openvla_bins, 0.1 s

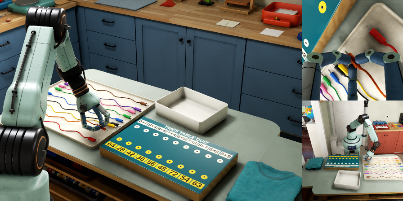R -184 104 1535, 46 86 22, -77 26 59, 11, tips 0 -12 131, 12 7 131, -13 7 131. Base. Camera 1669, -2 -87 -49

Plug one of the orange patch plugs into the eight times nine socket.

129 126 127 128 128 128 0 128 128 128 128 128 128 128 128 128 128 128 128
